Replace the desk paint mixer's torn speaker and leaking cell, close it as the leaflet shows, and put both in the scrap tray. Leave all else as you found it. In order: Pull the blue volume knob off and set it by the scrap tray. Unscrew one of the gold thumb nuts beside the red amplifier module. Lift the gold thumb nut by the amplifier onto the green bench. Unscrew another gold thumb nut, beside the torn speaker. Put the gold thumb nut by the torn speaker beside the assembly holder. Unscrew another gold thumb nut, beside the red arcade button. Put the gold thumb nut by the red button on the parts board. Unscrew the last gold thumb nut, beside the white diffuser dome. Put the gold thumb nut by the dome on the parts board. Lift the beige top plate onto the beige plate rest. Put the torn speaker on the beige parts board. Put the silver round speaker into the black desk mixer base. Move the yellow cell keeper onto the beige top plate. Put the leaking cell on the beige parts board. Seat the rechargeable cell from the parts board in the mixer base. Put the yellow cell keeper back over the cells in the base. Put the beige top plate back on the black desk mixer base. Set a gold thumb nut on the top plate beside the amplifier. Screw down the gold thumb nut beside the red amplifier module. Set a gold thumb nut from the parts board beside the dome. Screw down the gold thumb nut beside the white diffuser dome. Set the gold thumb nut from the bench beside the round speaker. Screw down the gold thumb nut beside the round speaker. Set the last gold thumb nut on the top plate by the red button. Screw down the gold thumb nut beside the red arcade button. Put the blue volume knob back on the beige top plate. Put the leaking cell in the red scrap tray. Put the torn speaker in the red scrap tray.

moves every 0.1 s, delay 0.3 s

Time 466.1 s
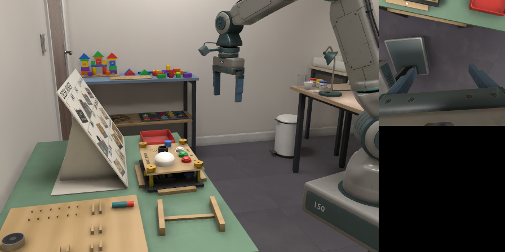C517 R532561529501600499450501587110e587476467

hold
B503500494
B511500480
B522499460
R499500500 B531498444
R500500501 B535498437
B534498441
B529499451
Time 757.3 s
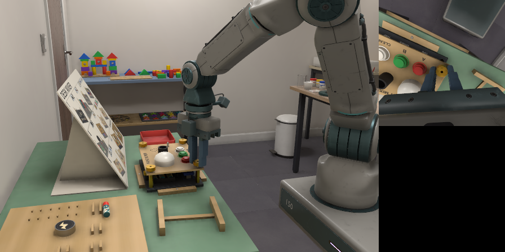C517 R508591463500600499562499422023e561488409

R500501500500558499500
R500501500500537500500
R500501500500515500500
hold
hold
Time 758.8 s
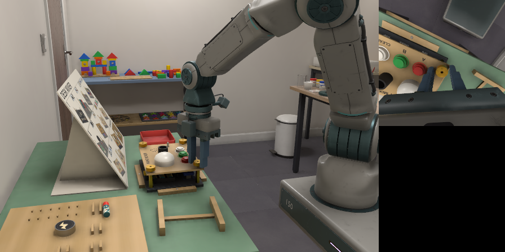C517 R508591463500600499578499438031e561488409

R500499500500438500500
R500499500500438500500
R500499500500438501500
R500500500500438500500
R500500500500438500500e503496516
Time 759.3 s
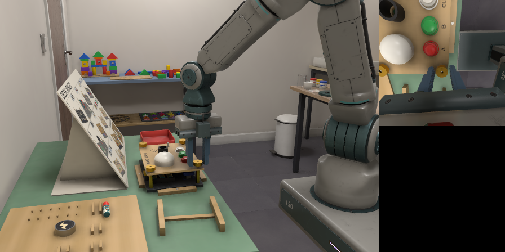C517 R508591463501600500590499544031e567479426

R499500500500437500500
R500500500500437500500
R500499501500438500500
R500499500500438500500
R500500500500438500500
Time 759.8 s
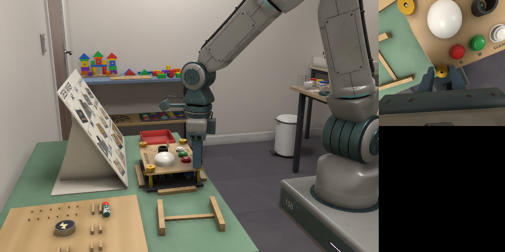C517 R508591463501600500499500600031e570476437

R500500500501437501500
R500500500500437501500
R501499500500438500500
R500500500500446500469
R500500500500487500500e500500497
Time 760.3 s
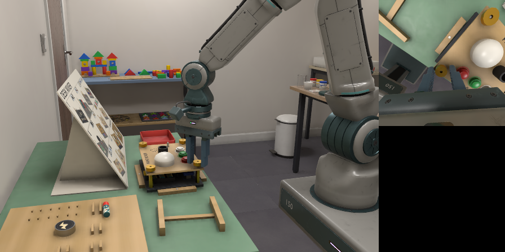C517 R508591463500600500410500543031e571474443

R500500500500533500500
R500500500500558500500
R500500500500563500500
R500500500500563500500
R499500500500563500500
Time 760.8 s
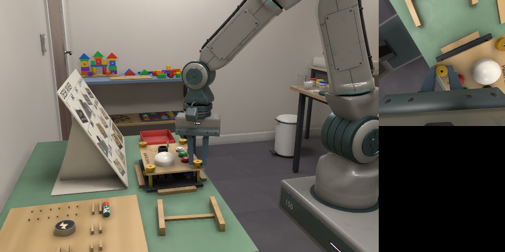C517 R508591463500600500402500522023e572474444

R499500500500563500500e495503487
R499500500500563500500
R499501501499562500500
R499501501499562500500
R499501501500563500500e495505482
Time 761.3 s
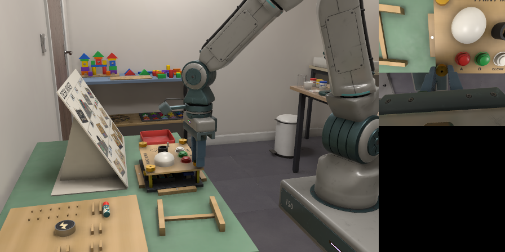C517 R508591463501600500478500598023e571475440

R499501501500563500500
R499501501500563500500e493508476
R499501501500563500500
R500501501500563500500
R500501501500562500500e489514468
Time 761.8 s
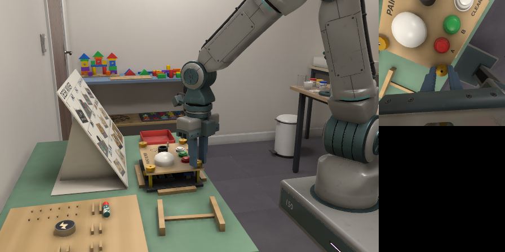C517 R508591463501600499578500562023e569477432

R500501501500562500500
R500501501501563499500
R500500501500563499500
R500500501500562499500
R500500501500562499500
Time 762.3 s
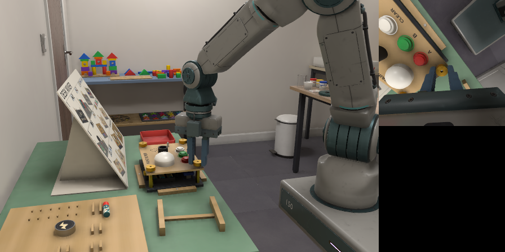C517 R508591463500600499590500457023e564483417

R500500500500563500500
R500500500500563500500
R501500500500558500500e484532473
R500500500500537500500
R500500500500515500500
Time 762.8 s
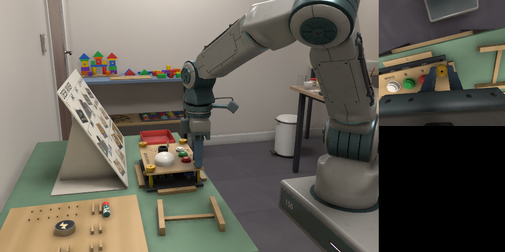C517 R508591463500600500499500400023e557496400

hold
hold
R500500500500475499510
R500500500500450499507
R500500500500438500500
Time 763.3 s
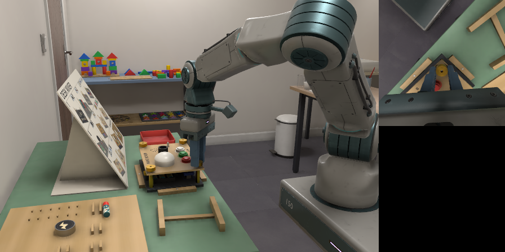C517 R508591463500600500456500410023e553505393

R501500500500437501500
R501500500500437500500
R500500501500438500500
R499500501500438500500
R500500500500438500500e513480532
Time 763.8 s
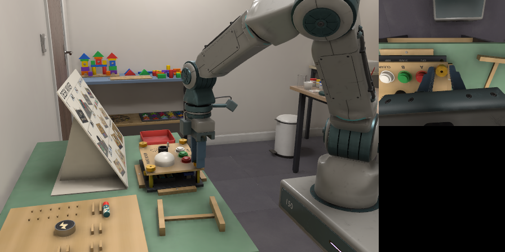C517 R508591463500600500533500406030e558493403

R500499500500437500500
R500499500500437500500
R500499500500438500500
R500500500500438500500e508491525
R500500500500438500500
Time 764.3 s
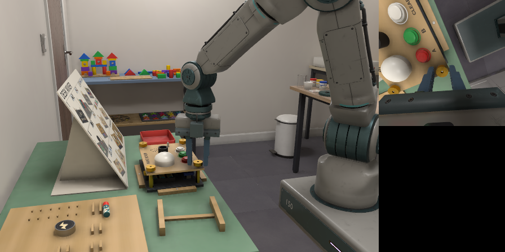C517 R508591463501600500600499501030e565481420

R500500500500438500500
R500500500500438500500
R500500500500438500500
R500500500500438500500
R500500500500437500500e503498510
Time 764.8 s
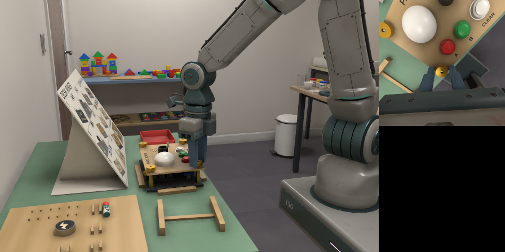C517 R508591463501600500543500590030e569476434

R500500500500437500500
R500500500500438500500
R500499501500438501500
R500500500500438501500
R500500500501437500500
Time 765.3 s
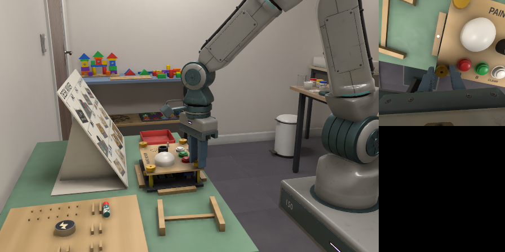C517 R508591463501600500437501578030e571475441

R500500500501445500469
R500500500500487500500
R500500500500533500500e498500493
R500500500500558500500
R500500500500563500500
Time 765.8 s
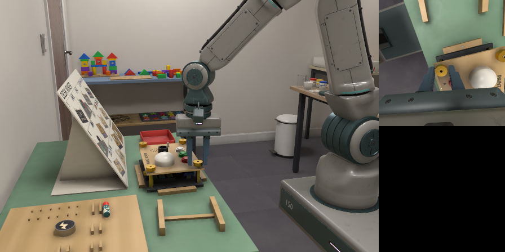C517 R508591463500600500401500488024e572474446

R499500500499564500500
R499500500499563500500
R499500500500563500500e496502487
R499500500500563500500
R499500501499563500500
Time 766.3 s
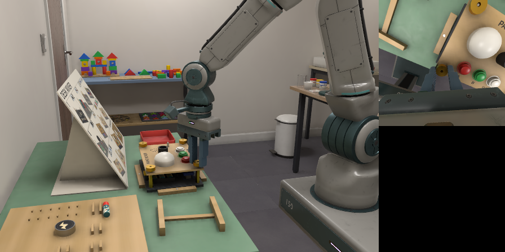C517 R508591463501600500438500578023e571474442

R499500501499563500500
R499500501500563500500e495505481
R499500501500562500500
R499500501500562500500
R499500501500563500500e492509474
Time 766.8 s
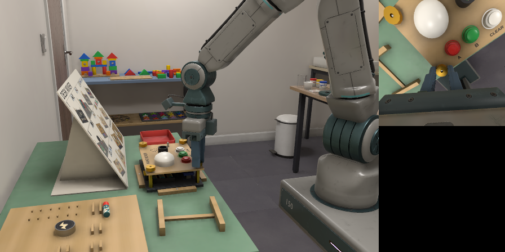C517 R508591463501600499544500590023e569476436

R499500501500563500500
R500500501501563500500
R500500501501562500500
R500500501500562500500e486521464
R500500500500563500500
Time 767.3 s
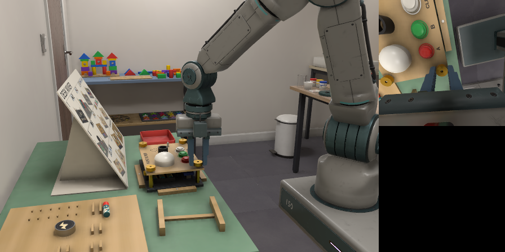C517 R508591463500600499600500500023e566479424

R500500500500563499500
R500500500500562499500
R500500500500562500500
R500500500500562500500
R500500500500559500500
